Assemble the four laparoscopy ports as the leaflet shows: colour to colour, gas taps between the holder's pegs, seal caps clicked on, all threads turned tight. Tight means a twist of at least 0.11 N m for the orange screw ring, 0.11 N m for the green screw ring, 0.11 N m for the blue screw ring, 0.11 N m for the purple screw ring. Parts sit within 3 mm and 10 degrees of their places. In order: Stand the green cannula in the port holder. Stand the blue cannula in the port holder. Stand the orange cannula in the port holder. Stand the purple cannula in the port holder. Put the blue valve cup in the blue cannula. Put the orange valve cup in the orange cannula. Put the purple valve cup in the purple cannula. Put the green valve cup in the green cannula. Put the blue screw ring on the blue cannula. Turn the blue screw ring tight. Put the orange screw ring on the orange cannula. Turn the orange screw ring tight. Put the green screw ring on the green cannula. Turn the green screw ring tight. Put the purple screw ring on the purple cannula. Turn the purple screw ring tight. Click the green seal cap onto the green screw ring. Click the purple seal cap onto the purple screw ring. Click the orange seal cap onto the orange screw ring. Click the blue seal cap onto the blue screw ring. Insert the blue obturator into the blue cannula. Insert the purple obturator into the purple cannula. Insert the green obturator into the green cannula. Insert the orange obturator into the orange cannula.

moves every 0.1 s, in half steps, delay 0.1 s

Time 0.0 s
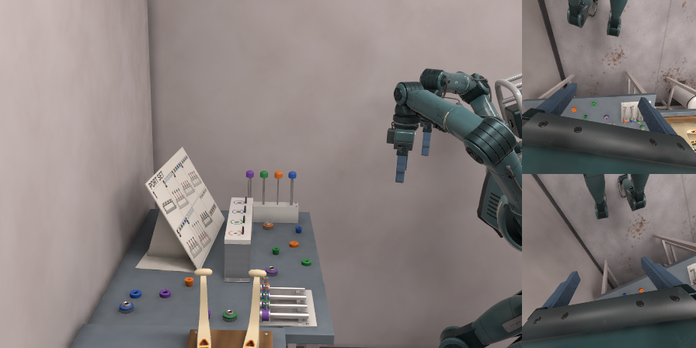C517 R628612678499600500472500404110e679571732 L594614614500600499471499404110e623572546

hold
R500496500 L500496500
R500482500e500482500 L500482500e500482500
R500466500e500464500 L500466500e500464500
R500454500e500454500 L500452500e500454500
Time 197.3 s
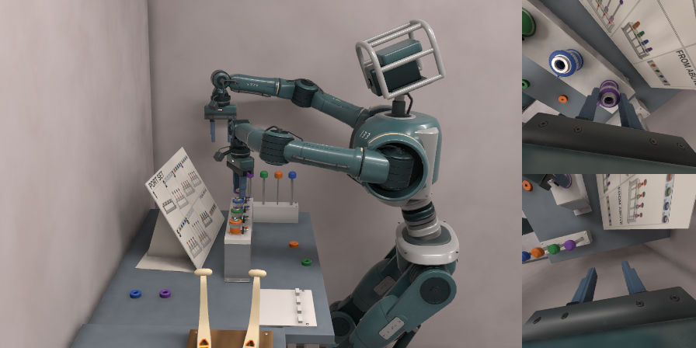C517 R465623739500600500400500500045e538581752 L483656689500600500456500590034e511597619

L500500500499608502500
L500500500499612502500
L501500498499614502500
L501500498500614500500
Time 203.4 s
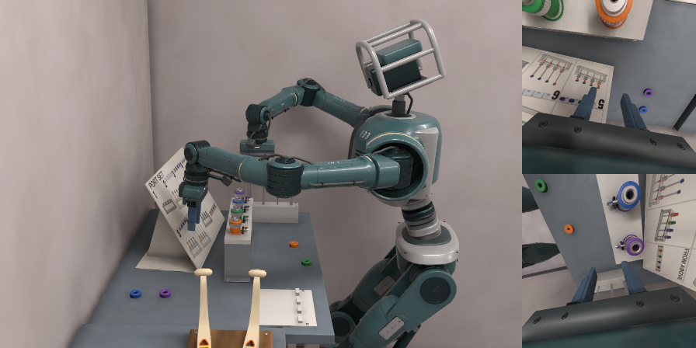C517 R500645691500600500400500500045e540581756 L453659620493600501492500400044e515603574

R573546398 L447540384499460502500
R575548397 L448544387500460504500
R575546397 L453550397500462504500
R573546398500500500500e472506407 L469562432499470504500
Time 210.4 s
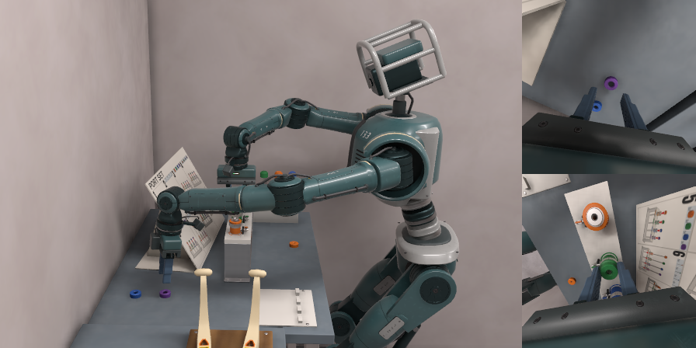C517 R483651647499600500400499500030e527591707 L440681588490599497534500406044e517614572

R500528500
hold
hold
R500516500 L501520498
R500506500501500498510 L501540496
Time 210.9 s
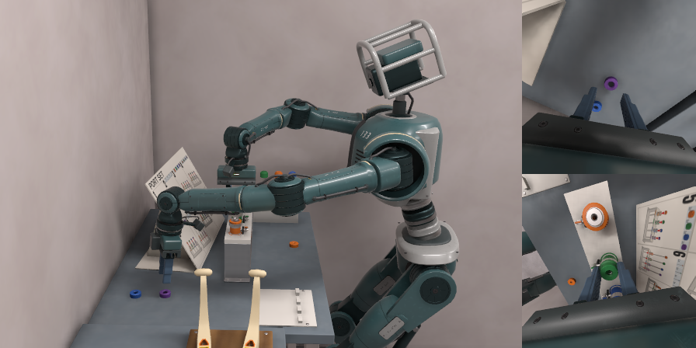C517 R483652647499600500400499500030e527591707 L440681588490599497534500406044e517615572

R500504500 L501552496
L501546498
L501534498
R500502500 L500522500
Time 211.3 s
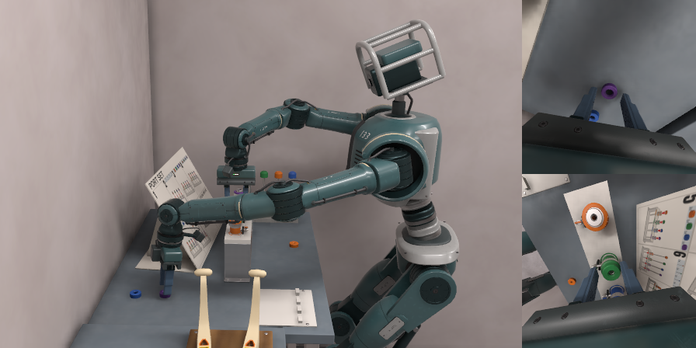C517 R483652646500600500400500500040e527591707 L440690588490599497534500406044e517619573

R500500500
hold
hold
L500500500500500500475
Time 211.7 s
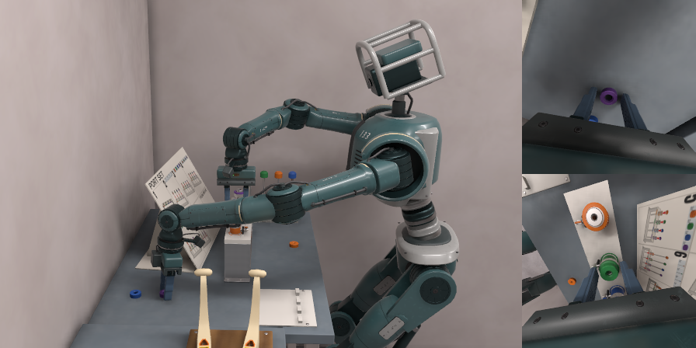C517 R483652647500600500400500500040e527591707 L440693588490599497534500406044e517620574

hold
hold
hold
hold
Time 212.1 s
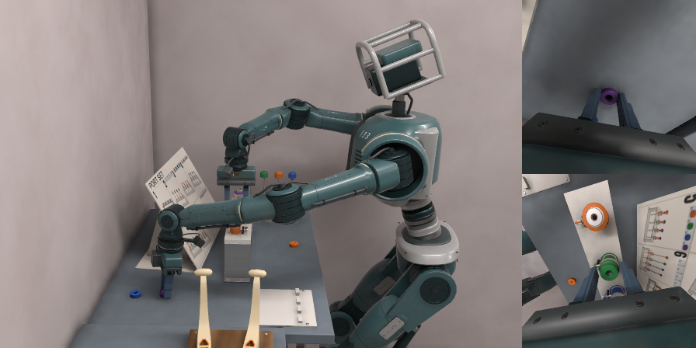C517 R483652647500600500400500500040e527591707 L440693588490599497534500406030e517620574

hold
R500494500
R500484500
R497464507500500500505
R496442522
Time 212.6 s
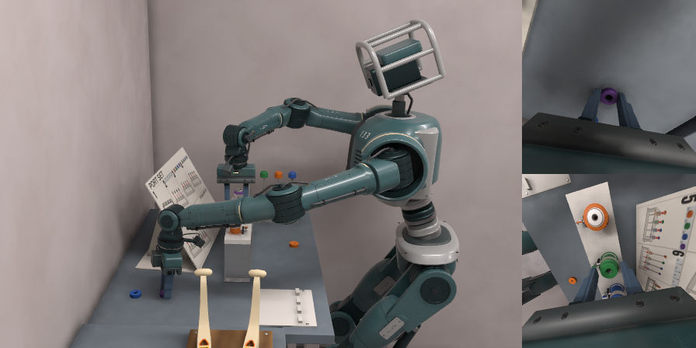C517 R483650647500600500400500500040e527590707 L440693588490599497534500406029e517620574

R488434551 L500496500
R479442586 L500486500
R473454612 L502468505
R474458621 L507450514
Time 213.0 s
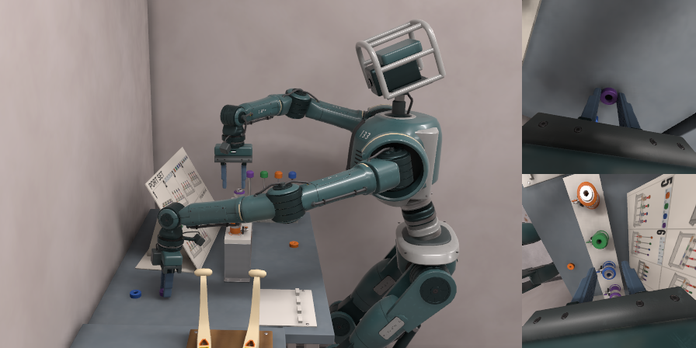C517 R480637660500600500400500500045e528584716 L440691588490599497534500406029e517619573

R472458624 L518438537499500497500
R471458626 L531436568
R471460626 L542440594
R471458626500500500500 L549442605e494464504
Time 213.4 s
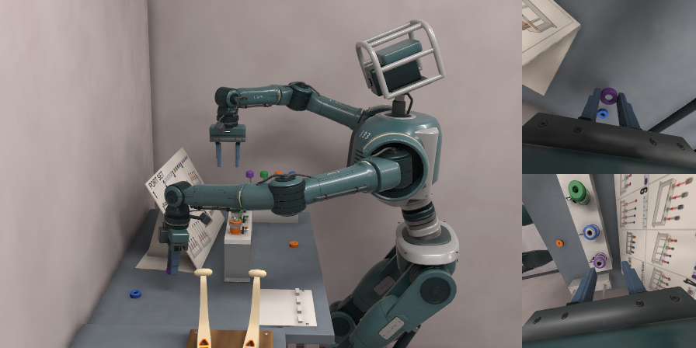C517 R474628687500600500400500500045e531581733 L444678598490599496534500406029e517614570

R470458624 L551442611
R470460624 L550442612
R475472613 L550444612
R479492597 L550444612501500498500
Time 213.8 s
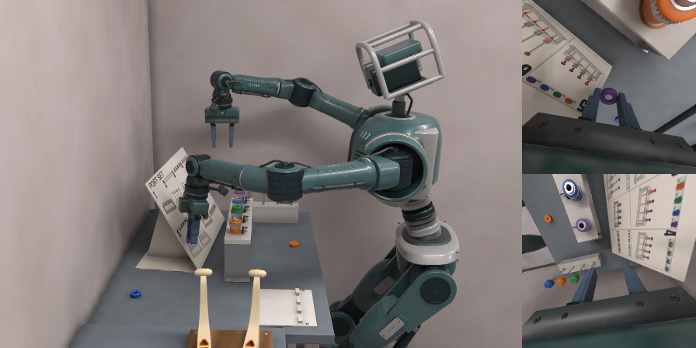C517 R468619714500600499400500500045e535579743 L455666622490599496534500406029e516607573

R483512569 L550442612
R491524533 L548442612
R497522507 L549444610
R500512500 L548442612
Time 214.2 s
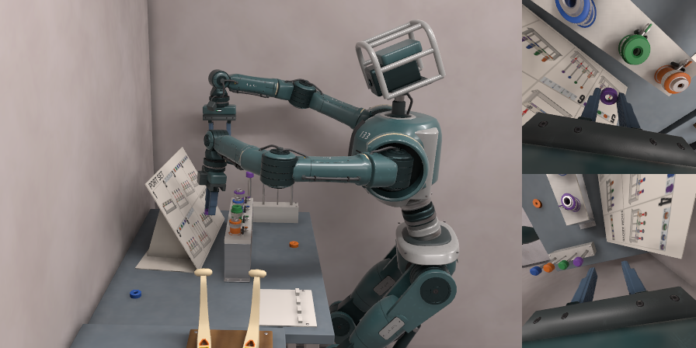C517 R465621725500600500400500500045e535581747 L465653646490599496534500406029e512601584

R500504500 L548442612
L548442612
L549444610
L549446610
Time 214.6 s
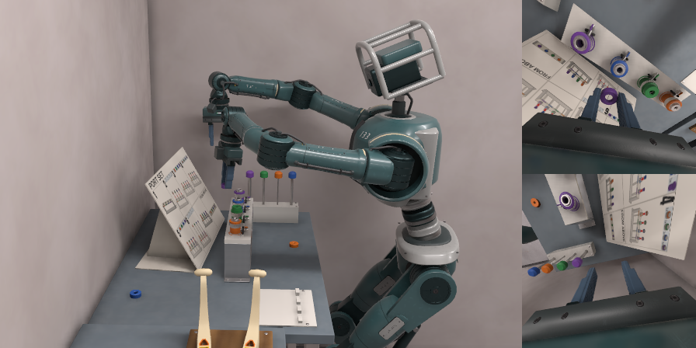C517 R465622726500600500400500500045e535582747 L475640670490599496535500406029e510594601

L540470593
L528512565500500500500
L516538536
L505538515
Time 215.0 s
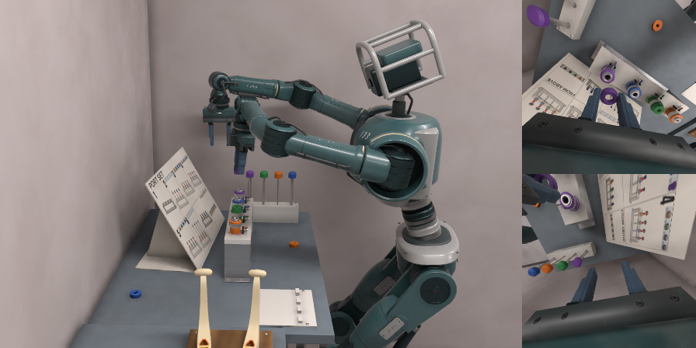C517 R465622726500600500400500500045e535582747 L483638688490599496535500406029e512591619

L501522503
L501510498
hold
hold
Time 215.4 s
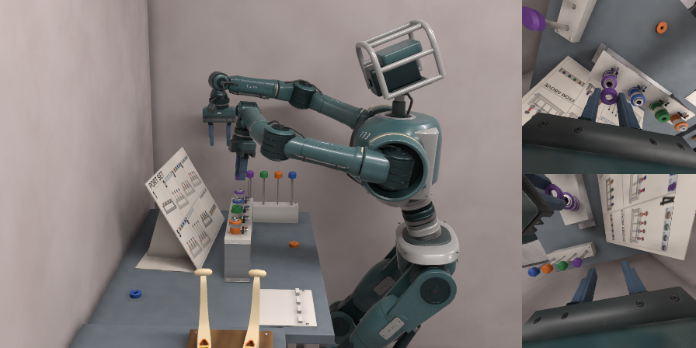C517 R465622725500600500400500500045e535582747 L483642689490599496535500406029e512594620

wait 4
L499520502
L499538502
L501542503
L502532501
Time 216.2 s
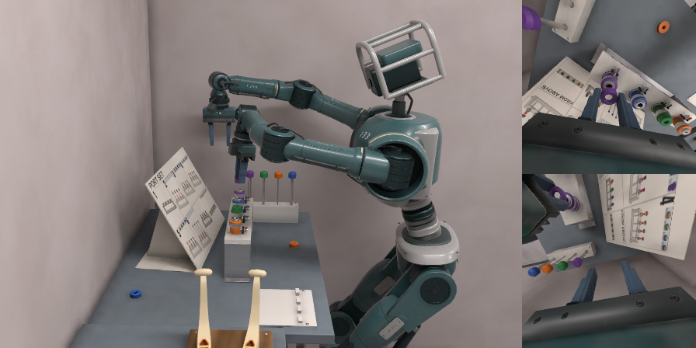C517 R465622725500600500400500500045e535582747 L483646689490599496535500406029e512596620

L500524500
L498522499
L500520500
L500518500
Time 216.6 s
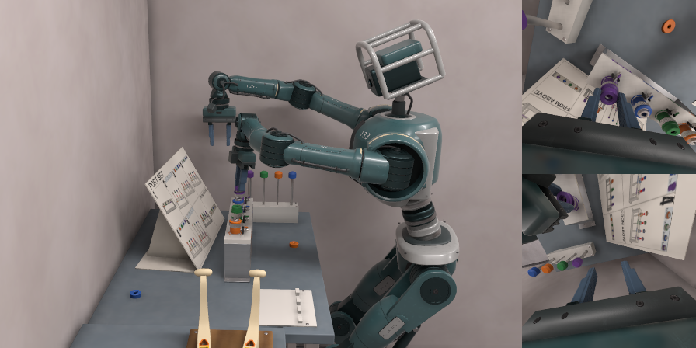C517 R465622725500600500400500500045e535582747 L483652689490599496534500406029e511599620

L500522500
L500528500
L500528500
L500530500
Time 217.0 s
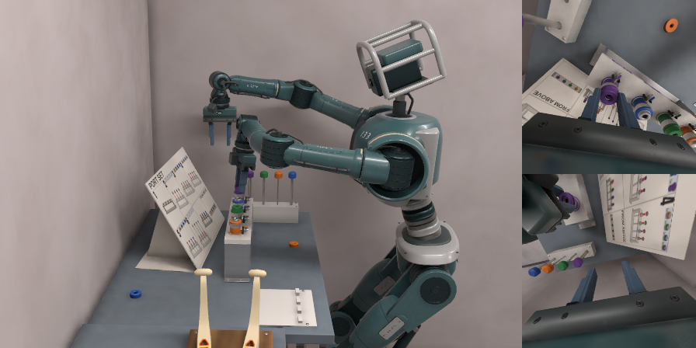C517 R465622725500600500400500500045e535582747 L483652689489599497535501406030e511599620

hold
hold
hold
L500516500
L500506500499500497510
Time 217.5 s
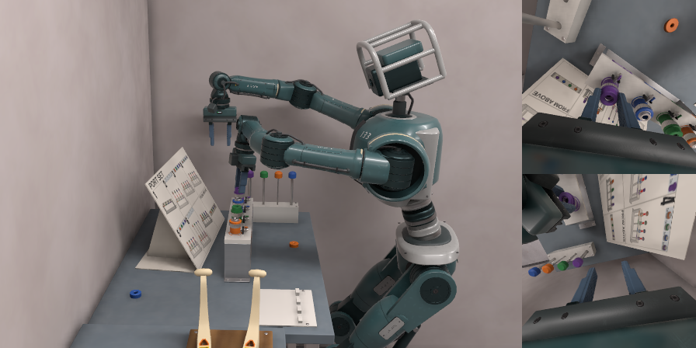C517 R465622725500600500400500500045e535582747 L483653689489599497534501406030e511599620

L500504500
hold
hold
L500498500500500500504
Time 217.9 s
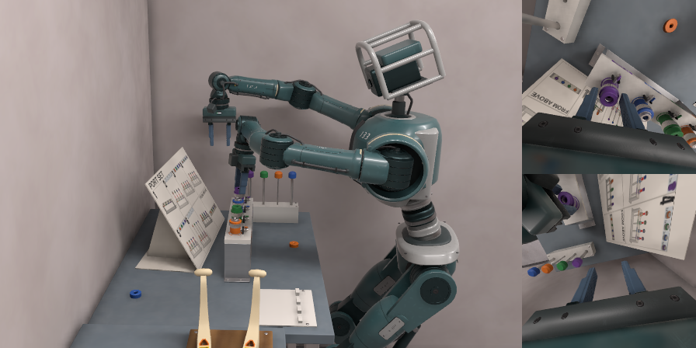C517 R465622726500600500400500500045e535582747 L483654689490599496534500406040e511600620

L500488500
L499474497
L490456483500502500500
L477446461499504502500
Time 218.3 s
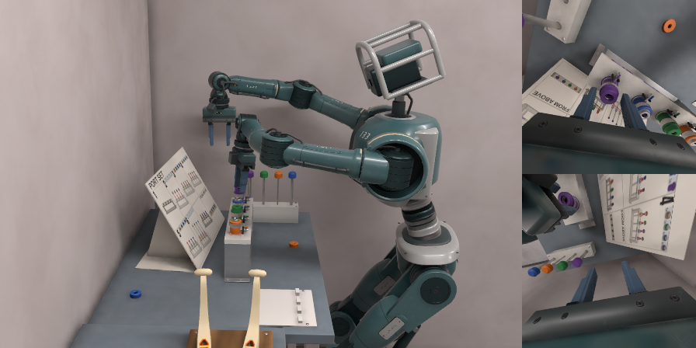C517 R465622725500600500400500500045e535582747 L483651689490599496534500406044e511598620

L458466427499506502500
L443492400499506502500
L434508385499506502500
L434508384499506504500
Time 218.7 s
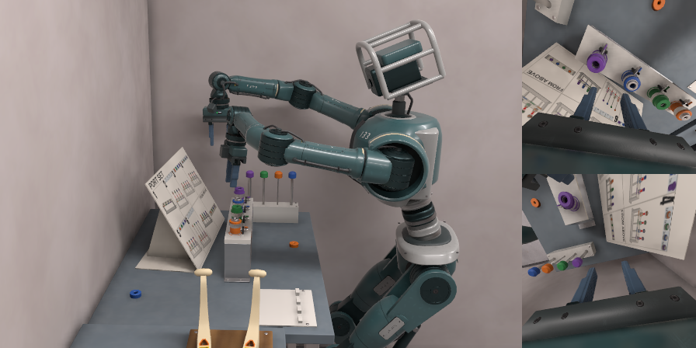C517 R465622726500600500400500500045e535582747 L475644674489599496531500405044e510595608

L434508384499506504500
L432508383499506504500
L431510382499506504500
L431510382499506504500
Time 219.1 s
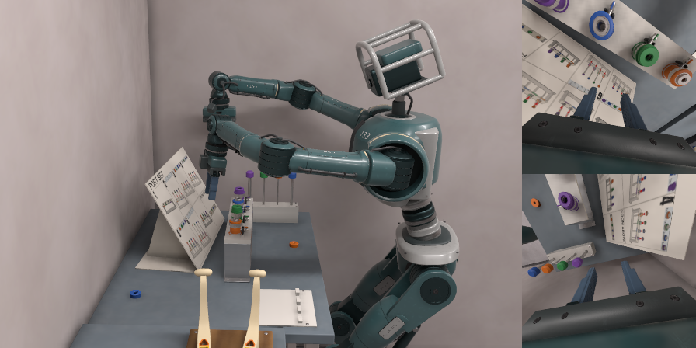C517 R465622725500600500400500500045e535582747 L461646649486599496527500404044e511597590

L432510385500508504500
L434514385500508504500
L435530388499506504500
L438552396499506504500
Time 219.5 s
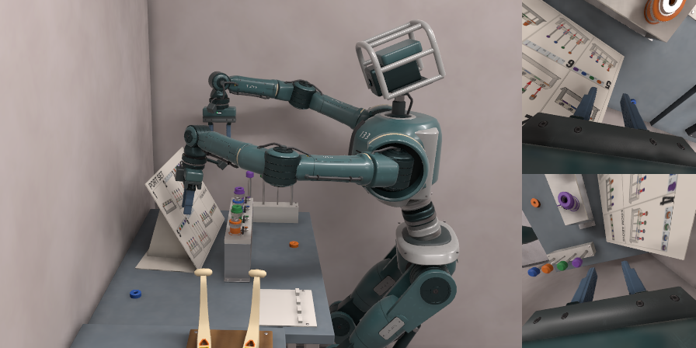C517 R465622725500600500400500500045e535582747 L447648624484599497521500402044e514599579

L450580415499506504500
L462602438499506504500
L478610463499506504500
L489600485500506504500
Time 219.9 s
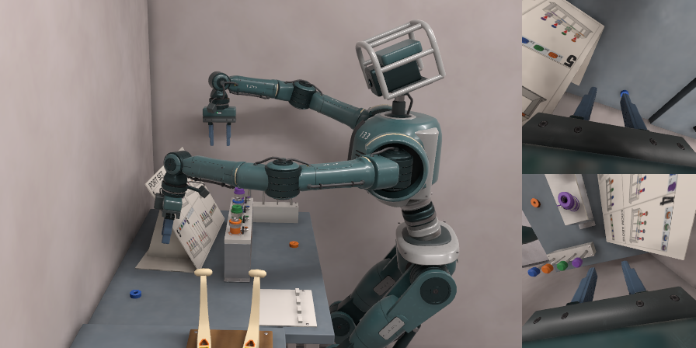C517 R465622725500600500400500500045e535582747 L436664605482598497517500401044e514607576

L495574496
L497544501499502502500
L499522502499500502500
hold
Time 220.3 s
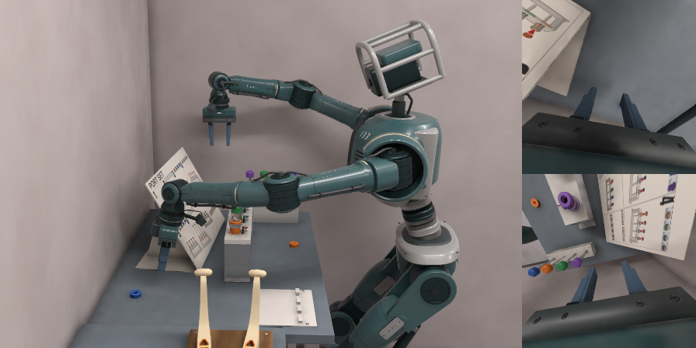C517 R465622725500600500400500500045e535582747 L435680603480598497514500401044e514615577

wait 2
L500500500
hold
B500503498
B500509496
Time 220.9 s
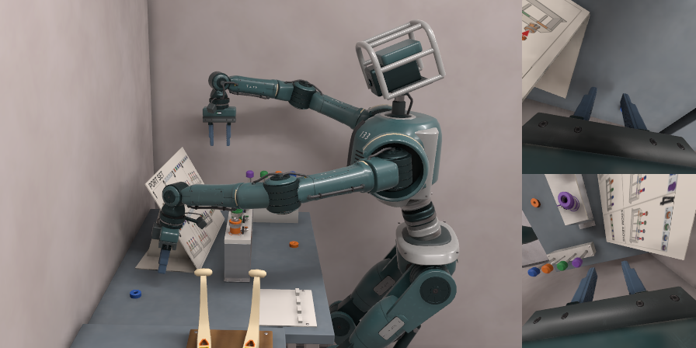C517 R465622725500600500400500500045e535582747 L435682603480598497514500401044e514615577

B500515493
B500521491
B500526488
B500530486
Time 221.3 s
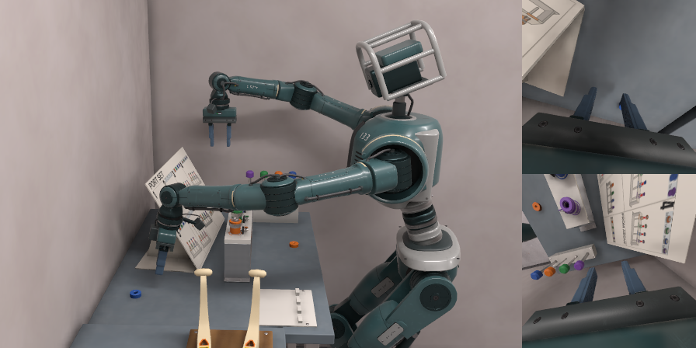C517 R465622723500600500400500502045e536582743 L433682601480598497512500401044e512615573

B500533485
B500535484
B500536483
B500535483
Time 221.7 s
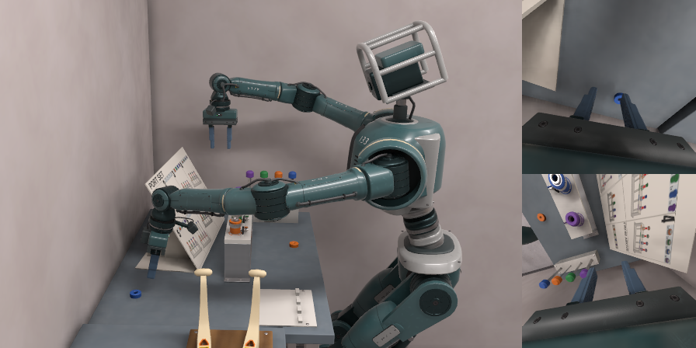C517 R466622715500600500400500506045e538582732 L429682595480598498508500400044e506615564

B500534484
B500531486
B500527488
B500522490
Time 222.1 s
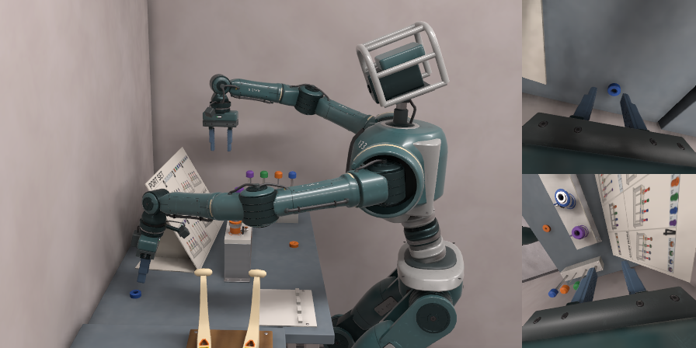C517 R467622707500600500401500511045e540582721 L424682589480598499503500400044e500615554

B500517492
B500511495
hold
hold
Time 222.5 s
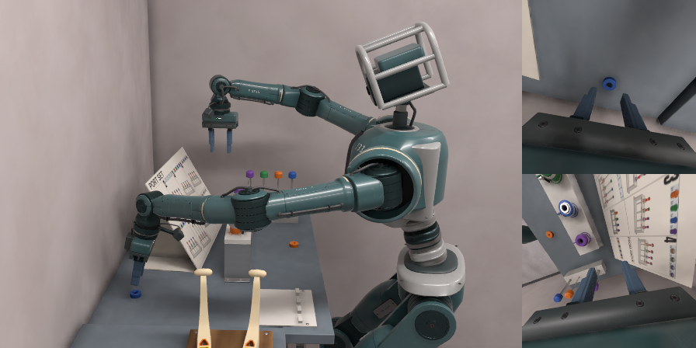C517 R467622703500600500401500513045e540582715 L421682586480598500501500400044e496615549

hold
hold
hold
hold
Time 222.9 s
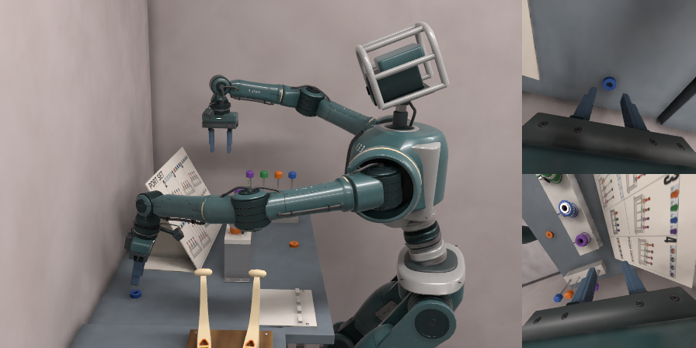C517 R467622703500600500401500513045e540582715 L421682586480598500501500400044e496615549

hold
R508506497
R518514492
R537526482
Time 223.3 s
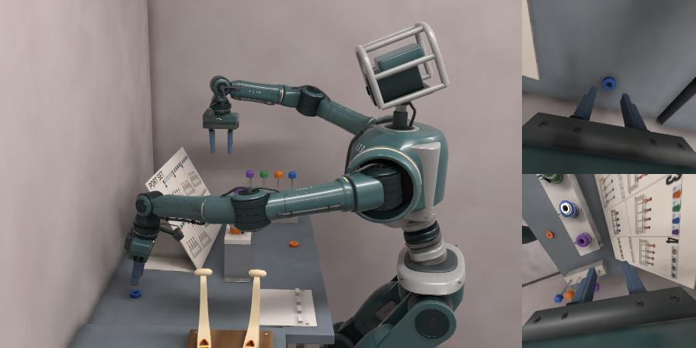C517 R468623702500600500401500513045e540582716 L421682586480598500501500400044e496615549

R556540473500502500500
R575554463
R589566456500502500500
R596572452
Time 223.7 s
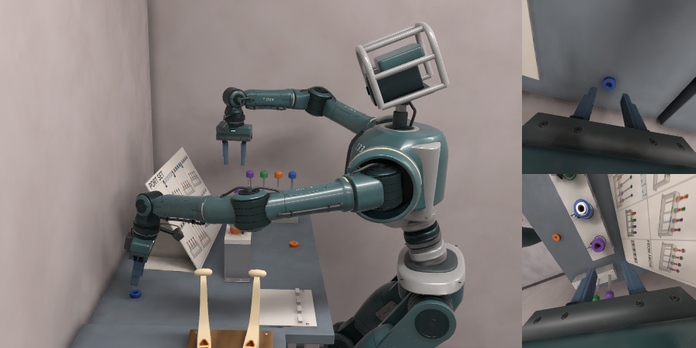C517 R481633696500600500401500514045e548584726 L421682586480598500501500400044e496615549

R602576450
R602576450500502500500e534516533
R602576448
R602574448499502497500
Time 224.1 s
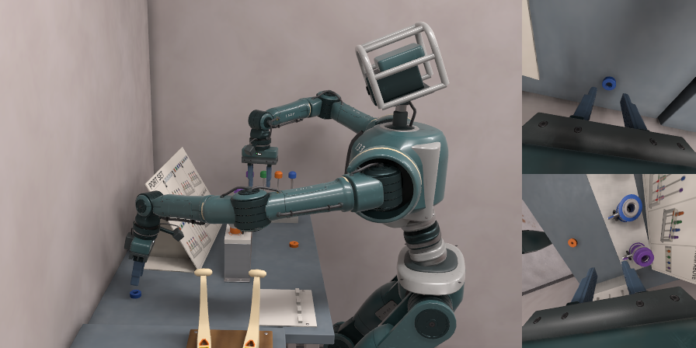C517 R502649686499600501401499515045e557588736 L421682586480598500501500400044e496615549

R600576449499502497500
R594578453
R583580460500502500500
R556582473e489532500
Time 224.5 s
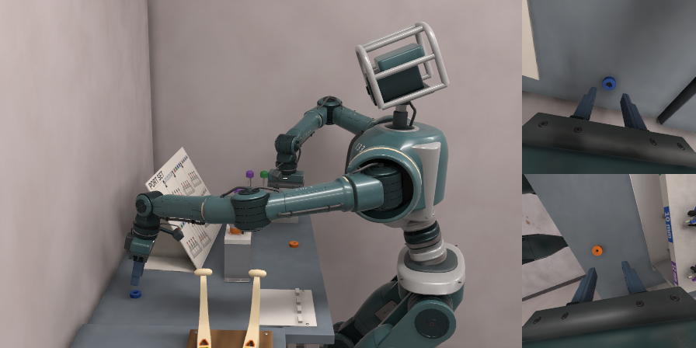C517 R523666675500600500401500517045e559594739 L421682586480598500501500400044e496615549

R527574487e484530492
R508554497
R503532499
R500514500
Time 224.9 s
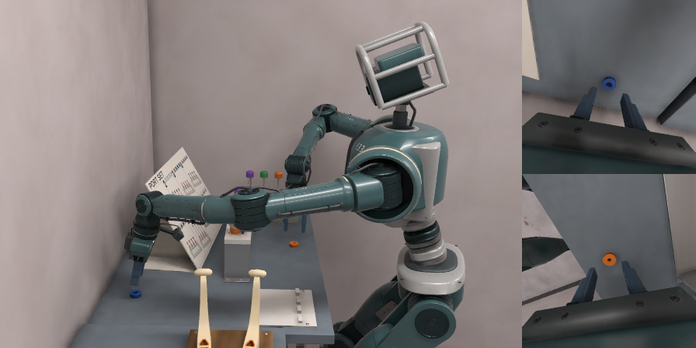C517 R529680673500600500401500517045e557600738 L421682586480598500501500400044e496615549

hold
hold
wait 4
R498518499
R498536499
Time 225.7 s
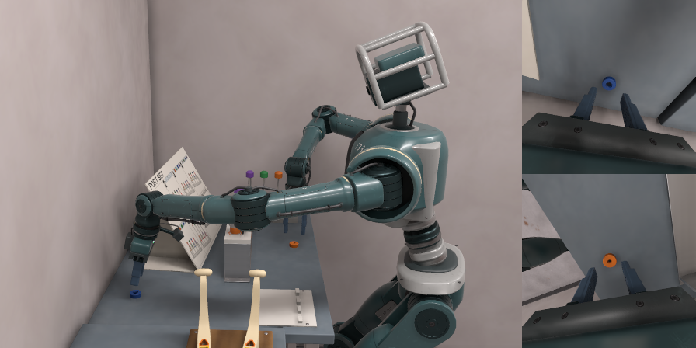C517 R528681673500600500401500517045e556601738 L421682586480598500501500400044e496615549

R500546500
R500544500
R500534500
R498518499
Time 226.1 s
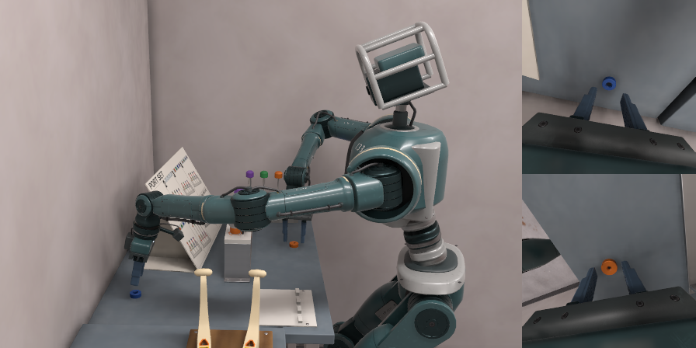C517 R528689673500600500401500517045e555606737 L421682586480598500501500400044e496615549

R498506499
R500502500
hold
hold
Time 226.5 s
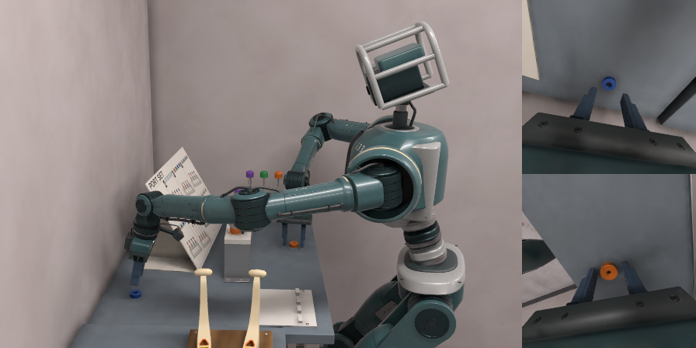C517 R528692673500600500401500517045e554608737 L421682586480598500501500400044e496615549

R500500500500500500473
hold
hold
hold
hold
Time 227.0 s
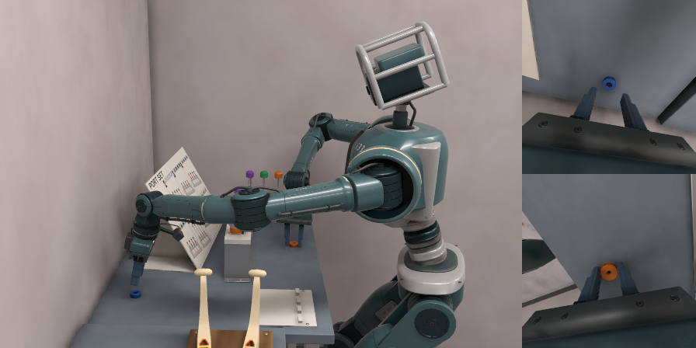C517 R528692673500600500401500517030e554608737 L421682586480598500501500400044e496615549

hold
R500498500
R500490500
R498476499
R494454493
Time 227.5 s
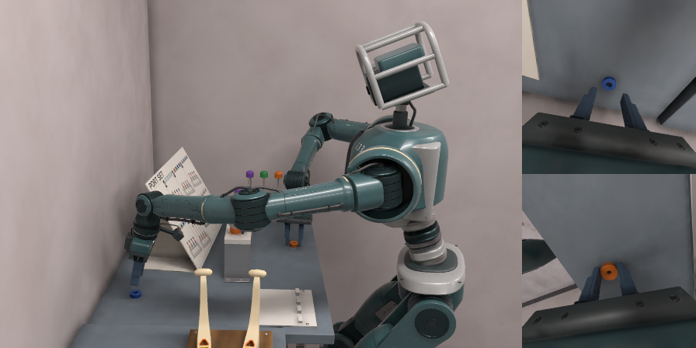C517 R528691673500600500401500517029e555607737 L421682586480598500501500400044e496615549

R485436483e490460492
R464424462
R444420441
R432416428
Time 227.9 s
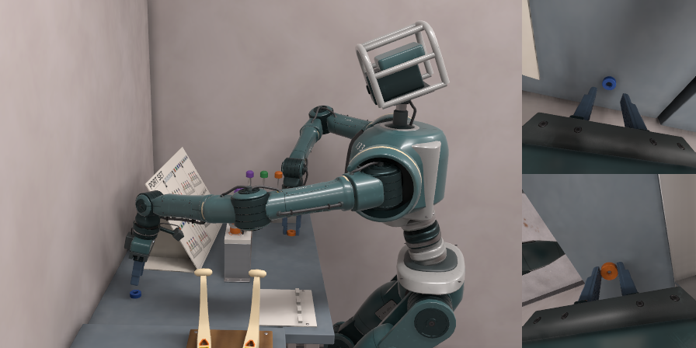C517 R524679669500600500401499517029e552600735 L421681586479598500501500400044e496615549

R428414426
R427416424
R427418424
R427416424
